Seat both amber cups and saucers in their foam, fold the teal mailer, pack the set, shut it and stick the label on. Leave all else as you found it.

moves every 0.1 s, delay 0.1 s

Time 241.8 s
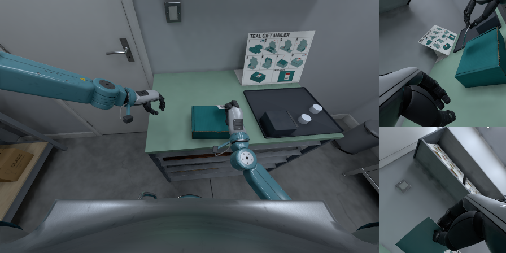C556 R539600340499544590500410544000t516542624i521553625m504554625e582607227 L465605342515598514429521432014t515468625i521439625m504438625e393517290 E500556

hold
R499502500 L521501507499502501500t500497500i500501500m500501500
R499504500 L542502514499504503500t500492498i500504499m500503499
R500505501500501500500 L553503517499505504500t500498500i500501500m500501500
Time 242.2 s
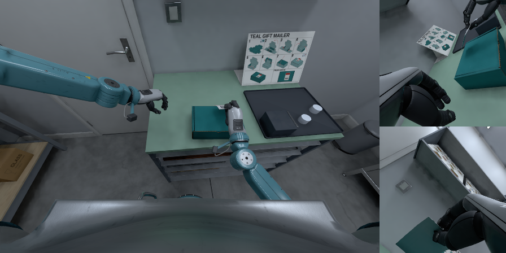C556 R539601340500544590500410544000t516542624i521553625m504554625e582608228 L473606345514598512427519434011t515465624i521440625m504439625e402516296 E500556

R499504501 L553502517499504504500t501491497i500506498m500504499
R498503500 L551502516499504504500t500501501i500500501m500502501
R498504500 L548502516499504503500t500498499i500502499m500501499
L536501512500503502500t501489496i500507497m500504498
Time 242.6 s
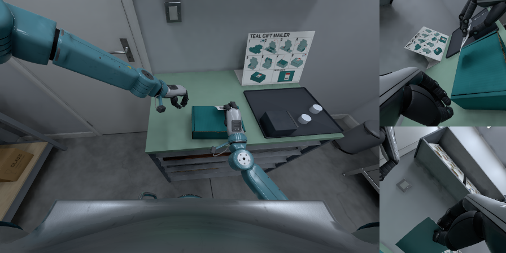C556 R538603340500544590500410544000t516542624i521553625m504554625e581608228 L494607352509599510422513439004t516462624i521442625m504442625e427514304 E500556

R499501500 L522501507500502501500t500500501i500502500m500502500
R499501500 L513501504500501501500t500493498i500504499m500503499
R499501500500501500500 L511501504t501491497i499506498m500503499
R500501500t501508498i499494498m501496498 L512500505500501501500t500504501i500500501m500500501
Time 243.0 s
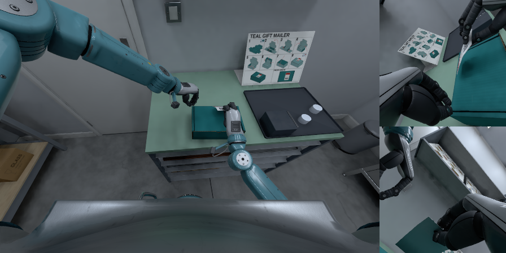C556 R538603341501544590501410544000t516542624i521553625m504554625e581608228 L502607355507599509421511440000t515456622i521446624m504445624e437514305 E500556

L513501504t500503501i500498501m500499501
R499501500 L512501504500501501500t500506502
R499501500 L511501503
R500501500 L508500502500501500500i500500501m500500501
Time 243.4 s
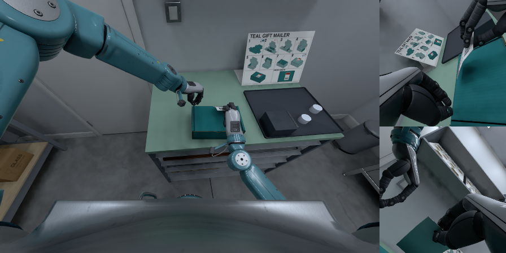C556 R538604341501544590501410544000t516542624i521554625m505553625e580608228 L507608356506599509420510441001t515461624i521444625m504445625e443514305 E500556

hold
hold
hold
hold
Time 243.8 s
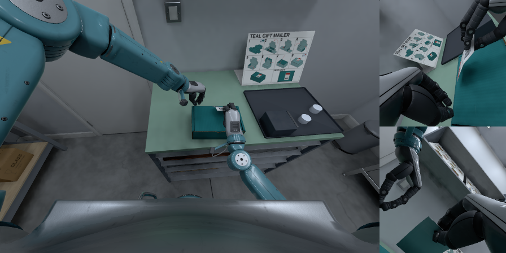C556 R538604341501544590501410544000t516542624i521554625m505553625e580608228 L507608357506599509419510442002t515462624i521444626m504445626e444514305 E500556

Le498502501
Le496502501
Le502499499
Le502499499
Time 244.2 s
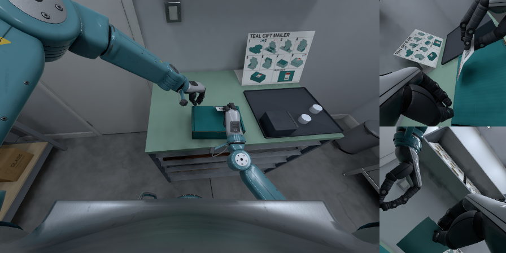C556 R538604340501544590501410544000t516542624i521554625m505553625e580608228 L507608356506599509419510442002t515462624i521444626m504445626e444514305 E500556

Le502499500
Le501500500
Le472521506
Le466527507
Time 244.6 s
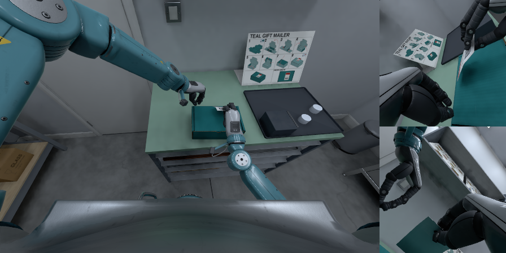C556 R538604340501544590501410544000t516542624i521554625m505553625e580608227 L508607357508599510420512442002t515462624i521444626m504445626e443515305 E500556

L497502498e463532507
Le466531505
Le473528503
Le482522501
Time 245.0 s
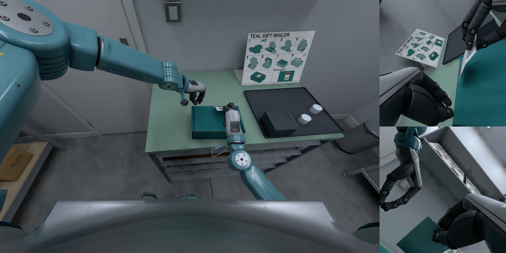C556 R538604340501544590501410544000t516542624i521554625m505553625e580608227 L508608357506599508420510441002t515462624i521444626m504445626e431526307 E500556

Le487518500
Le489519500
Le491520500
Le491520499
